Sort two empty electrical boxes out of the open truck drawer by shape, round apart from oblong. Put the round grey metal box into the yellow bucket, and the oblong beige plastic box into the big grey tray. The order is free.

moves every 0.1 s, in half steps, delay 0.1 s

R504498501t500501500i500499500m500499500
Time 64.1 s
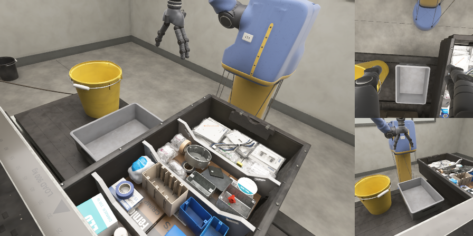C539 R504591496500600500574500433152t500408677i515590678m485590678e495471603

R499496507497502497500t500509500i500491500m500491500e478522521
R491496518492504494500t500512500i500488500m500488500e451552551
R480498535486504486500t500511499i500489499m500489499e440570588
R472500547481506479500t500508499i500490499m500490499e443576616
R474498551476508478500t500507500i500489500m500489500e457574630
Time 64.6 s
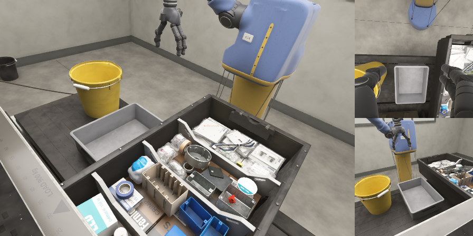C539 R500591503510599490571486431131t500422676i515575678m485575678e485484621

R480500551476510478500t500506500i500488500m500488500e473570632
R488502547475510477500t500506500i500488500m500488500e483570636
R491502544473508476500t500507500i500488500m500488500e490574633
R494504539473508476500t500508500i500488500m500488500e488590626
R498506537474508474500t500508500i500488500m500488500
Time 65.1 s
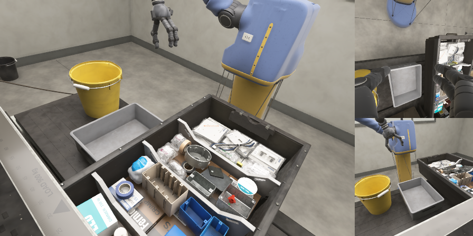C539 R496591514528590466559456433103t500432677i515557678m485557678e481503655

R501506534474508474500t500509500i500488500m500488500
R503504531473508476500t500509500i500488500m500488500
R509502528473510476500t500510500i500488500m500488500
R511500524474510474500t500510500i500488500m500488500
R514500521476508473500t500510500i500488500m500488500
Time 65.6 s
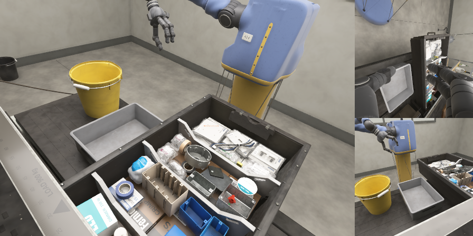C539 R497592522543570443541429443071t500447677i515540678m485540678e481535682

R512498520476508473500t500512500i500488500m500488500
R512496520476508473500t500512500i500495500m500495500
R513492518476508473500t500512500i500495500m500495500
R515490517477506471500t500512500
R515490517477506471500t500501500i500498500m500498500
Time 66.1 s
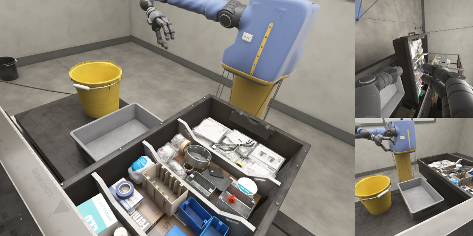C539 R500590526552543427516410458042t500464677i515529678m485529678e488566698

R513488516478504470500t500506499i500494499m500494499
R515484517478504470500t500505500i500499500m500499500
R516482515478502470500t500506499i500497499m500497499e541584533
R517482517481500469500t500510497i500494498m500494498
R516482515482498468500t500501500i500502500m500502500
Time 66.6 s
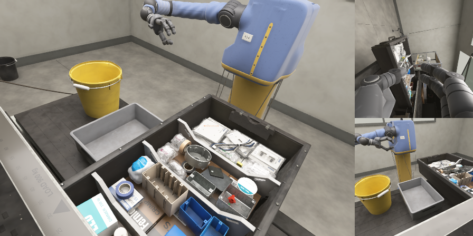C539 R503586531558513420489404476030t500472676i515524677m485524677e497589706

R516484513479498468500
R514488508479494468500
R515492504481490469500i500502501m500502501
R513496497483488473500e500534487
R513500490486486479500e489526478
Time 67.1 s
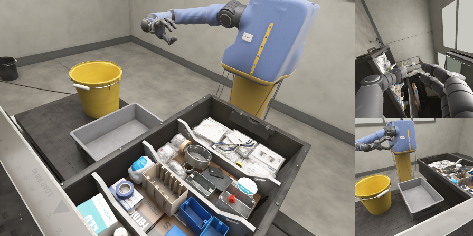C539 R506582533562482424463408491034t500471676i515528678m485528678e502603706

R511502486488486483500e484528472
R511504483490486487500e484536466
R511506480492488491500e483538463
R511504480493488492500e483536463
R511504480495488493500e489548460
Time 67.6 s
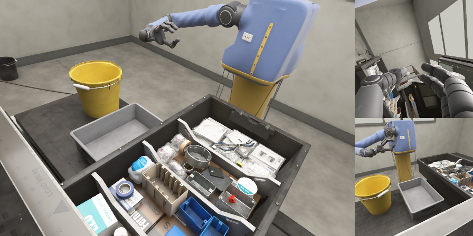C539 R509584528568468434453412493034t500471676i515527678m485527678e496611697

R510504478494490495500e495562458
R514506470494488495500e494572447
R517506463495486496500e491576431
R515506458496484499500e490574423
R518506455496484499500e490568417
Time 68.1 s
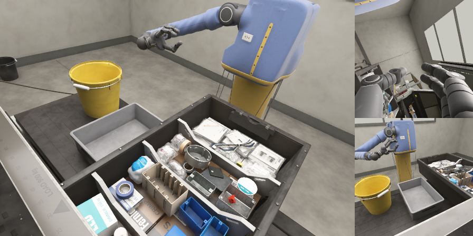C539 R511586520575462445450414492034t500471676i515527678m485527678e493630680

R520504449497482500500e486564409
R524502442497482503500e482558395
R525502438496482505500e481548387
R523502434498482506500e474532382
R524500432501482508500e470516378
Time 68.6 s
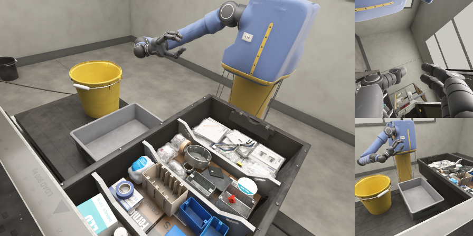C539 R516588504584462461453413486034t500471676i515527678m485527678e488645650

R524496432501482511500e465494384
R525494433500484513500e458468399
R526494436502486514500
R523492439503488515500
R523490439505488517500
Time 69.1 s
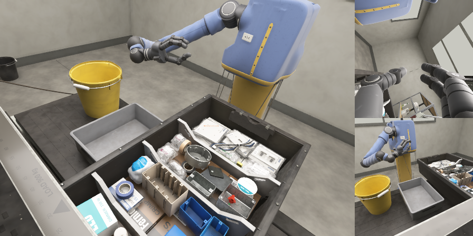C539 R522587487592471474465409480034t500471676i515527678m485527678e477638622

R522490438506488518500
R522488441505490519500
R522486441507492521500
R522488444505494522500
R521488445506496525500
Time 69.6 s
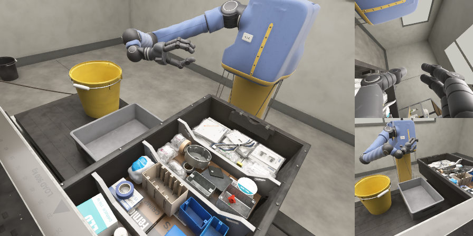C539 R527586470598487482483405473034t500471676i515527678m485527678e467617601

R521488445507496526500
R518488445507496526500
R517490447507496529500
R519490448508498532500
R517490447508500535500
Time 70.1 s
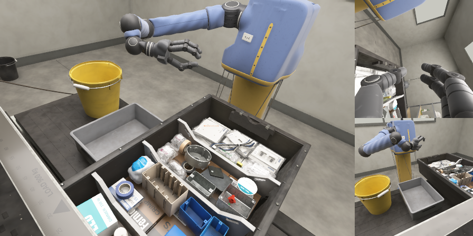C539 R530585456598512486507406466034t500471676i515527678m485527678e462590582

R516496449508500538500
R514498450507500539500
R513500452507500539500e516368441
R511502455507500539500e520364447
R510504459507502539500e529368451
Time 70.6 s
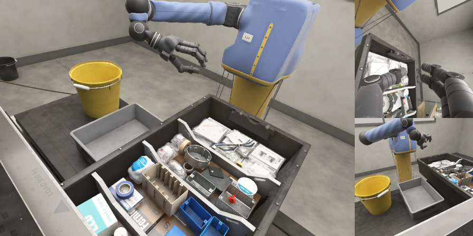C539 R532586442589545489537416460034t500471676i515527678m485527678e465558566

R511508460507502539500e533378452
R510508459504502539500e540384450
R510510459504502539500e546392450
R511512460504502539500e548410446
R511514460503500538500e552422445
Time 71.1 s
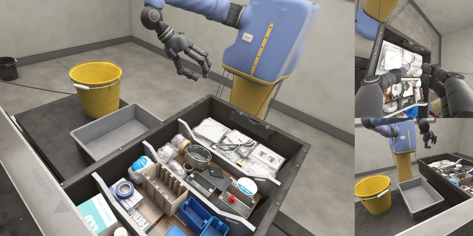C539 R533591431568573492562436455034t500471676i515527678m485527678e476529553

R511514460503500538500e555424447
R513516462501502540500e561422446
R516516461501502540500e563430448
R519516461500500538500
R520516459499500540500
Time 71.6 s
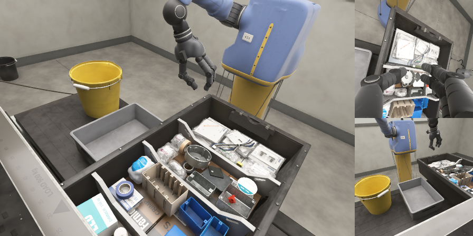C539 R535596421540591493580462454034t500471676i515527678m485527678e491510539

R520518459497500539500
R523516459497498539500
R524514458496498537500
R527512460494498536500
R525510466494498533500
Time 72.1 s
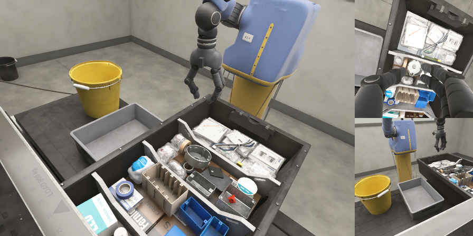C539 R538601409507599491589490455034t500471676i515527678m485527678e509501525

R524508470495498529500
R520506475494498523500
R515502481496498517500
R510502490497500510500
hold
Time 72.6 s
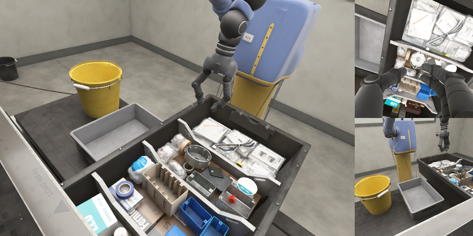C539 R541602403488599487590505457034t500471676i515527678m485527678e519497517

hold
hold
hold
hold
R507496501
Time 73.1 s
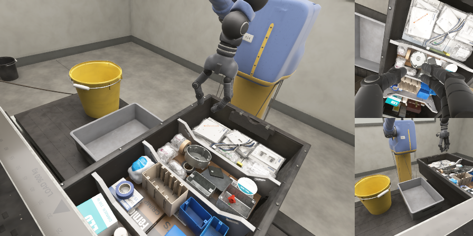C539 R541602403488598487590505456034t500471676i515527678m485527678e519497517

R507496501
hold
R504498501
hold
R504498501500498500500
R500512497502494501500e506506492
R495530491500488503500
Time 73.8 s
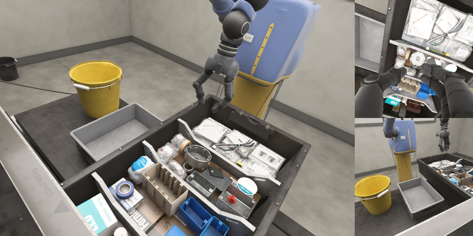C539 R541602403488598487590505458034t500471676i515527678m485527678e520497517

R488550483501478506500
R481566479501472508500
R478578477501468508500
R477582474500464510500e500540474
R479578478500466510500e502538476
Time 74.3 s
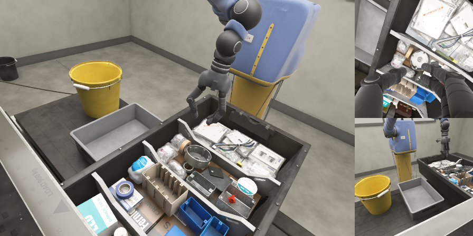C539 R536620398486598486597511480034t500471676i515527678m485527678e520505511

R482566481498470509500e500538477
R487552484499476507500e499534482
R490536490499484504500e500526484
R497518495499492502500
hold
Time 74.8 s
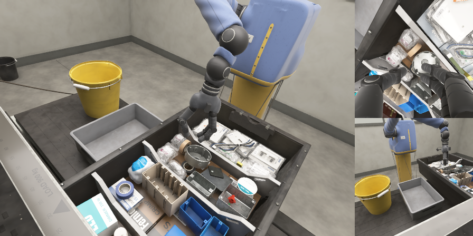C539 R531635393484597483599516502034t500471676i515527678m485527678e520511508

R502498501
hold
hold
hold
R501516496
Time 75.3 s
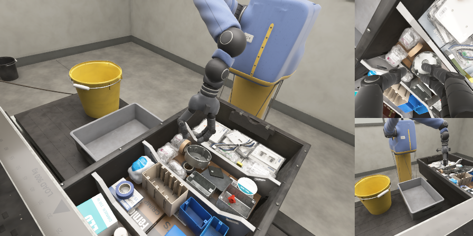C539 R531635393484597482599516502034t500471676i515527678m485527678e519511508

R498534490500500503500
R493550487
R491552485
R493552489
R495544491
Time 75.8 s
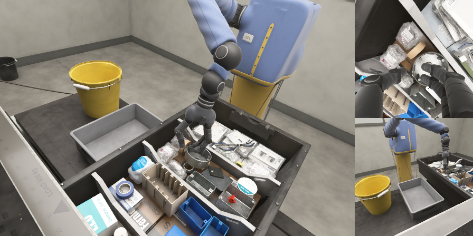C539 R529648390483597483598517502034t500471676i515527678m485527678e519521504

R497536495e505530484
R498526496
R500512497
hold
hold
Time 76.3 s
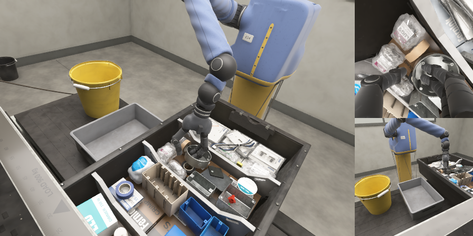C539 R527654389483597482598517502034t500471676i515527678m485527678e520524502

Rt500504500i500496500m500496500
R504498501i500495500m500495500
Rt500504500i500495500m500495500
Rt500504500i500495500m500495500
Rt500504500i500495500m500495500
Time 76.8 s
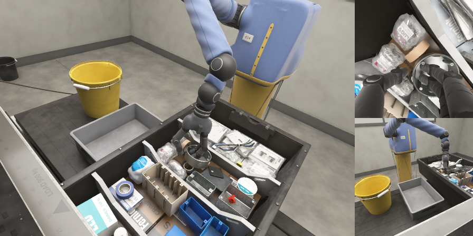C539 R528654389483597482598517502024t500476676i515522678m485522678e520524502

Rt500504500i500495500m500495500
Rt500504500i500495500m500495500
Rt500504500i500495500m500495500
Rt500504500i500495500m500495500
Rt500504500i500495500m500495500
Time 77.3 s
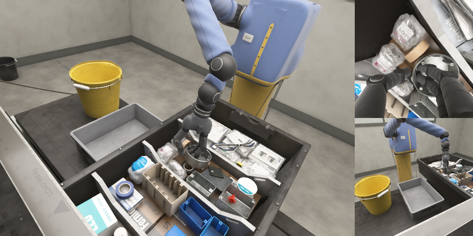C539 R528654389483597482598517502011t500482676i515515678m485515678e520524502

Rt500504500i500499500m500495500
Rt500504501m500494500
Rt500504500m500500499
Rt500502499i500497499m500497499
Rt500508496i500491497m500491496
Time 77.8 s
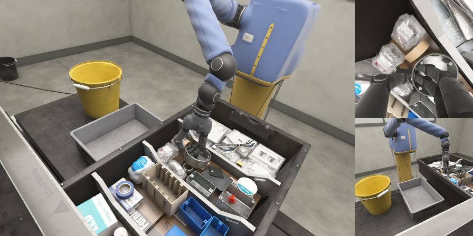C539 R527654389483597482598517502004t500486677i515514678m485512678e520524502

Rt500514493i500487495m500486494
Rt500513494
Rt500514494m500488495
hold
hold
Rt500513494
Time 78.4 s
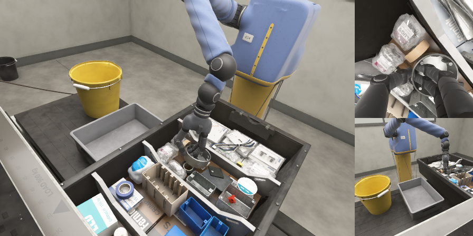C539 R527654389483597482598517502001t500487676i515511678m485510678e520524502

hold
R502496501
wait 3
R501480498
R498462499
R496444499t500514494i500489496m500487495
